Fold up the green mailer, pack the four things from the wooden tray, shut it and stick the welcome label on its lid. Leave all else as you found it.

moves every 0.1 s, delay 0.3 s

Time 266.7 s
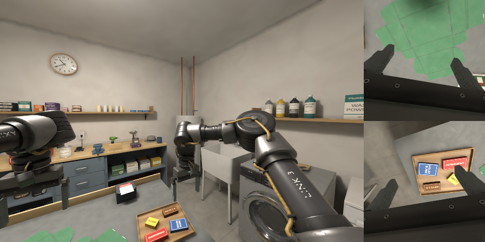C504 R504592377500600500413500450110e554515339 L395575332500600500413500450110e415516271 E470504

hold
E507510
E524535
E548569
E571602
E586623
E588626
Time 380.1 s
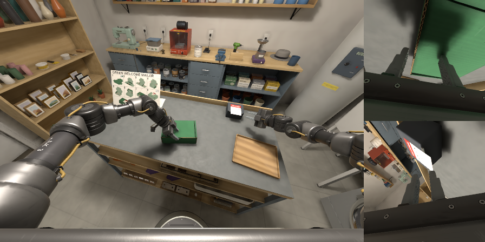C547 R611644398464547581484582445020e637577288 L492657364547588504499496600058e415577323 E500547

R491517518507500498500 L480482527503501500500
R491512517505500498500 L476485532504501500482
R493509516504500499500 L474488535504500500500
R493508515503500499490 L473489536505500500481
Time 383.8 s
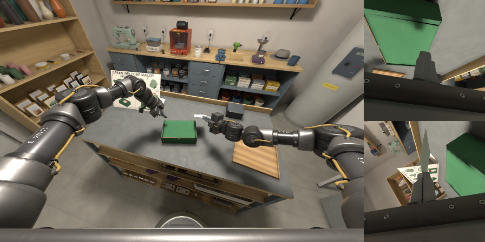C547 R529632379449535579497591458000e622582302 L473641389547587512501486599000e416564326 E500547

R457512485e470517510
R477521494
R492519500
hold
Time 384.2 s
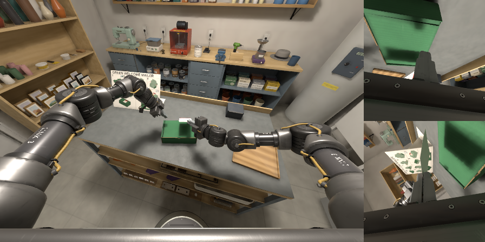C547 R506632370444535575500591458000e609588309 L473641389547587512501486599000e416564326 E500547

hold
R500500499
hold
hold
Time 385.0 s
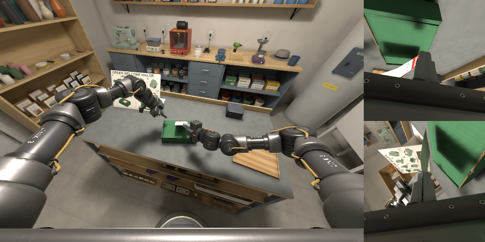C547 R502637369444534575500591458000e603593310 L473641389547587512501486599000e416564326 E500547

hold
R500509499500499500500
R500519497
R500525496
R500524497
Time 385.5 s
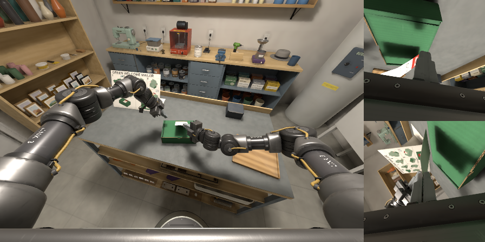C547 R502638369444534575500591458000e603593309 L473641389547587512501486599000e416564326 E500547

R500522496
R500520496
R500518496e495508497
R500516497500500500512
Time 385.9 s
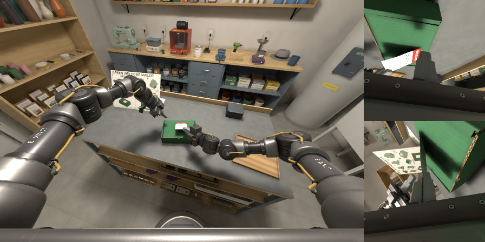C547 R502646368443534574500591458000e602598307 L473641389547587512501486599000e416564326 E500547

hold
R500505499
hold
R500499497 L504501500
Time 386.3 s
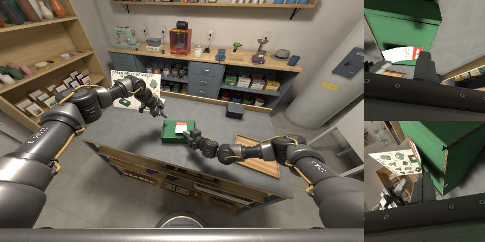C547 R502653367443535574500591458002e600602306 L473641389547587512501486599000e416564326 E500547

R500494487499500500500 L522507504
R500492474498500500500 L543514507
R501497466497500500500 L558519509
R502507466496500500500 L558521509e582514497
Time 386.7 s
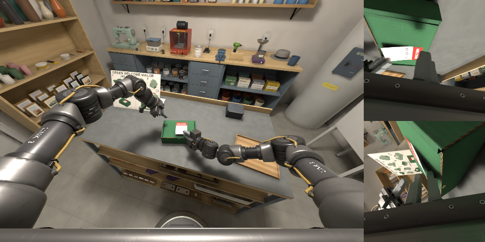C547 R502653366443535574500591458012e600602306 L474641389547587512501486599000e416565326 E500547

R501520477494500500500 L543524506e573517492
R499527491494500500500 L524525503e554519490
R499528505 L507522501e527517492
R499529509 L501520498500499500500e506512497
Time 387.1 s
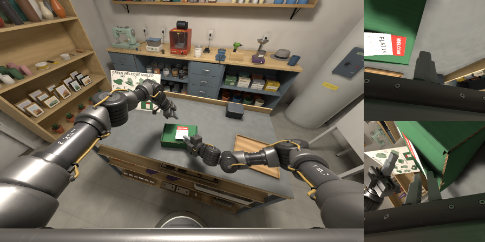C547 R502654355443538573500589454012e602604303 L494649393547587512501486599000e439568327 E500547

R500526508 L499515490e472506504
R501526508 L499510483e446502508
L498505478
L498504472
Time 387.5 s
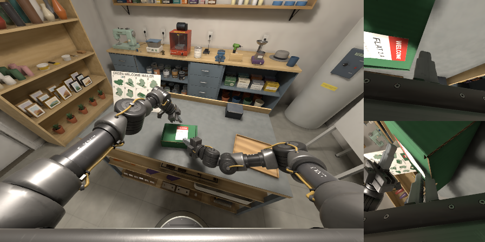C547 R502657357442537572498588453005e601607304 L498656393547587513501485599000e453575326 E500547

L499504469
R501525508495500496500 L500505470
L500505471
R501525507 L499505472
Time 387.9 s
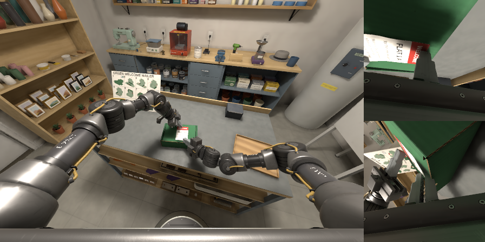C547 R502657357441536573497588453005e602607304 L498657382547587513500485599000e433576328 E500547

R507520497 L498494481
R515513483496500495510e514498494 L497479495499501500510
R527503472495500496500e527492489 L488468507499501500508
R539492465495500496516e538486485 L477465507499500500514
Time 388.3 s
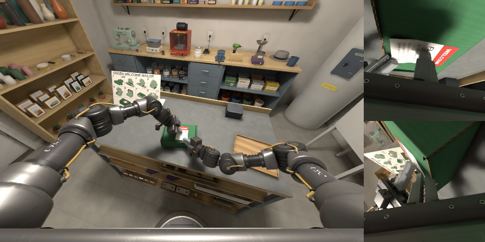C547 R502657357441536572497588453006e602607304 L497657370547587513500485599000e420580326 E500547

R547481470495500497500e546477483 L463468505500500500500
R549473477496500498510e550467483 L451471505500500500516
R550463486497500499500 L443473507
R549461489497500499500 L440474506499500500510
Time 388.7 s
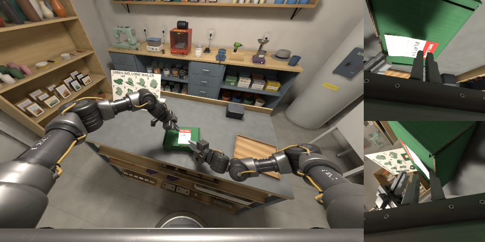C547 R511654346442540571499587451021e610604298 L491646368547588512500486599006e412574323 E500547

R538471492 L442474505
R521485495 L443473505500500500500
L458480504
L477491502
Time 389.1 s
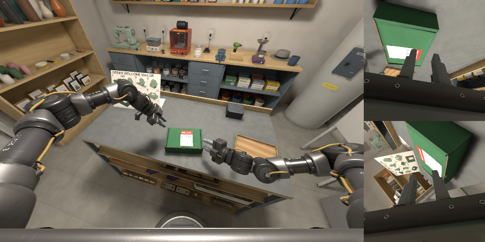C547 R530641340443543570500585447030e629591290 L471636370547588512500486599030e398567320 E500547

hold
hold
R502500500
hold
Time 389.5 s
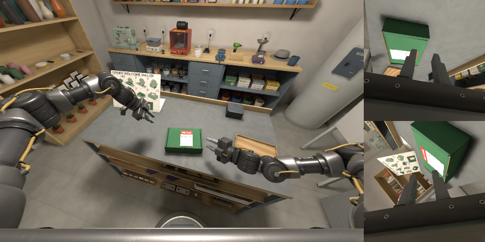C547 R533639339443544570500585447030e634587288 L457629372547587512501486599030e387562315 E500547

R499500499500500500492 L500501500500500500493
R488509494 L514507501
R474520486501501500485 L535515501500501500486e524505512
R464530479502502501500 L553521501500502500500e538511518
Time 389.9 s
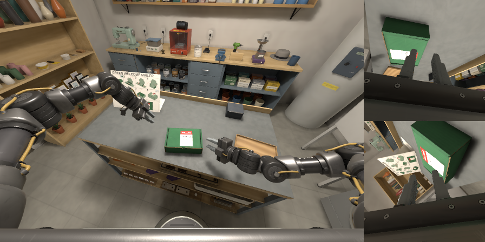C547 R533639339443544570500585447030e634587288 L457629372547587512501486599030e386562315 E500547

R461532478503503501482 L557521502500502500493
R464532484502503500500e457553495 L558522501
R467530494502502500500e461538500 L557522501500501500493
R474527506 L555522500
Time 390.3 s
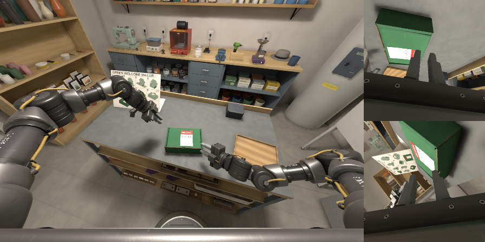C547 R524646334444542571499586448030e627597288 L470634372547587511502486599009e394563319 E500547

R478525514 L553522502501501500500
R486521517 L546523502
R493516517 L537524502
R498510512 L525523502500500500500
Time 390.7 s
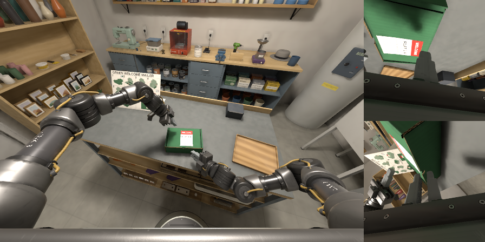C547 R512657333445540573498587450012e613613288 L492643373547588510504486599000e413569324 E500547

R499504506 L518522501
L511518501
L506516498
L501510491
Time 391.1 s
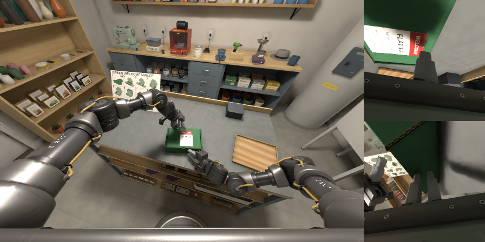C547 R509663338445540573498587450012e608615290 L505652373547587510504486599000e427575325 E500547

L499505480
L498503470
L498504466e477507496
L498504465
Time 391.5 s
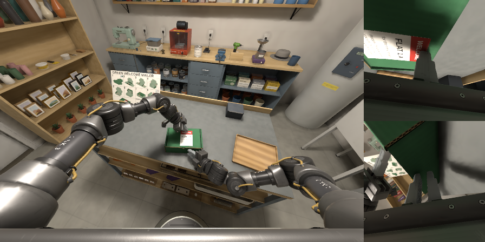C547 R509663338445541573498587450012e608614290 L507656372547587511504486599000e431578325 E500547

L498504465
L499504465
R500500502500501500500 L499504465
L499504470
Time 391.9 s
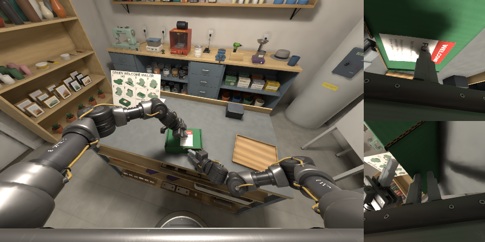C547 R509663338445541573498587450012e608614290 L506657361547587512504485599000e423581323 E500547

R500499501 L499503478
R505494490 L498493489
R513487476500500500504 L497478497499501500510
R523480466e526496482 L488466506500500500508
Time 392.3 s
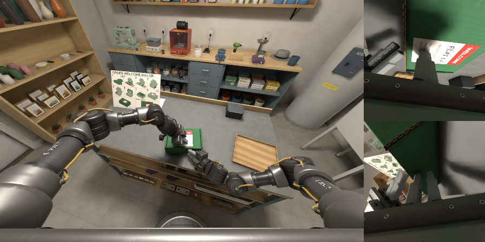C547 R509663338446541574497587450011e608615290 L506657350548587512504485599000e417584322 E500547

R532474466499500500511 L475464507500500500514
R539468473 L459467508
R545465480498500500507 L448471510499500500512e455475492
R549463484 L442473510
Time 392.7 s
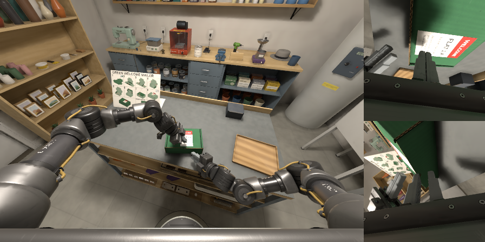C547 R515658330446541573498587450022e612615286 L503649349547587511504485599007e414581322 E500547

R551462486498500500500 L442473511500501500509
R538472489 L443473509
R520484494 L443474509
L457481507
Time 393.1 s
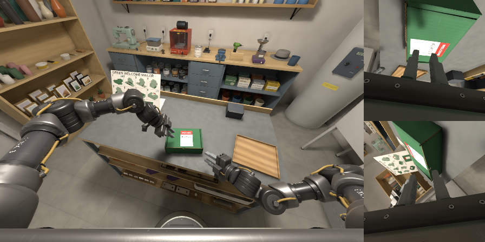C547 R532645322446543573498585448030e630604278 L484638352548587510504486599028e399571319 E500547

L477491505
R499501502
hold
hold
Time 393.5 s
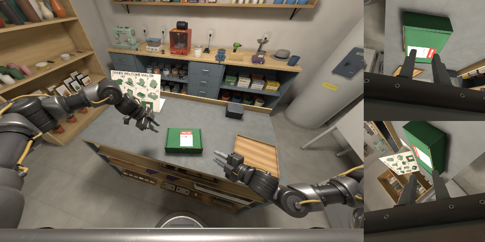C547 R540639320446543572498585447030e639595273 L465629356548587511505485599031e384565313 E500547

hold
hold
hold
R499500500 L499500500
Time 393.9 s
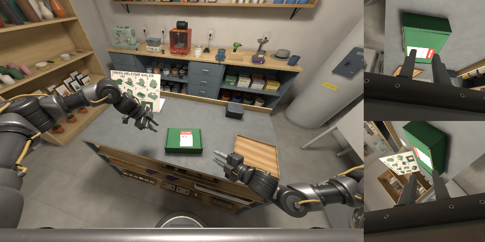C547 R539639320446543572498585447030e639595273 L465629356548587510505486599031e382564313 E500547

hold
L500500499
hold
hold
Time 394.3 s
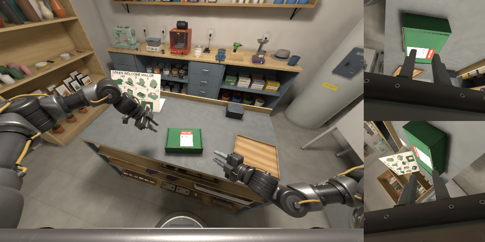C547 R539639320446543572498585447030e639595273 L465629356548587510505486599031e383564312 E500547

hold
hold
hold
hold
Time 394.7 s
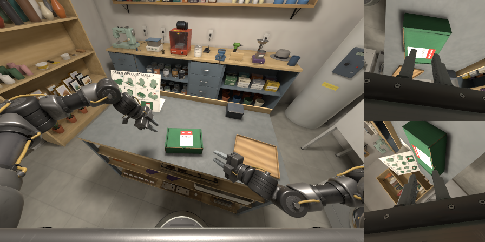C547 R539639320446543572498585447030e639595273 L465629356548587510505486599031e383564312 E500547

hold
hold
hold
hold
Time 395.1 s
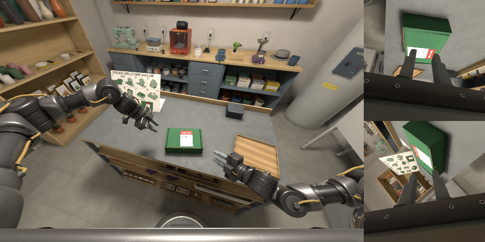C547 R539639320446543572498585447030e639595273 L465629356548587510505486599031e382564312 E500547

hold
hold
hold
hold
